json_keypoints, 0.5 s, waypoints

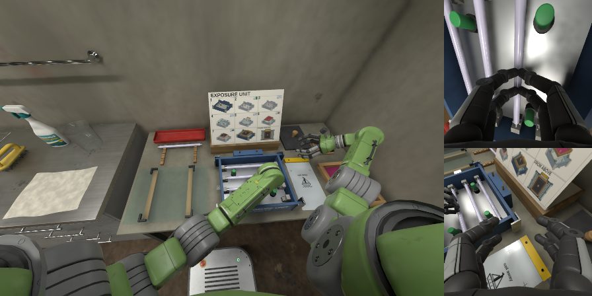R 562 -455 172, 39 66 -64, 86 -50 0, 62, tips 18 -39 146, 18 39 147, -18 39 147, -18 -39 147. L 413 -201 58, 27 -1 -96, -96 -1 -27, 0, tips 19 6 146, 18 -6 147, -18 -5 145, -18 7 147. Base. Camera 105 -8 770, 63 -5 -78, -8 -100 0
{"right": {"points": [515.9, -534.8, 248.6, 526.9, -434.7, 171.5, 597.6, -475.8, 171.6], "thumb": [18.4, -38.8, 146.2], "index": [18.4, 39.0, 146.5], "middle": [-18.4, 38.6, 146.8], "ring": [-18.4, -38.6, 146.7]}, "left": {"points": [380.4, -200.3, 173.7, 403.1, -201.5, 55.5, 422.3, -201.4, 60.8], "thumb": [18.7, 5.8, 145.8], "index": [18.4, -6.3, 147.0], "middle": [-18.4, -4.9, 145.3], "ring": [-18.4, 6.6, 146.9]}, "base": [0.0, 0.0, 0.000]}

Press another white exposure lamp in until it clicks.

{"right": {"points": [517.4, -535.3, 247.9, 528.0, -435.2, 170.8, 599.0, -476.4, 170.7], "thumb": [18.4, -38.5, 146.2], "index": [18.4, 38.7, 146.5], "middle": [-18.4, 38.9, 146.8], "ring": [-18.4, -38.8, 146.7]}, "left": {"points": [381.4, -196.2, 151.4, 402.5, -196.0, 32.8, 422.3, -196.1, 38.1], "thumb": [18.7, 3.9, 144.7], "index": [18.4, 0.7, 144.0], "middle": [-18.4, -3.9, 144.5], "ring": [-18.4, 0.6, 144.1]}}
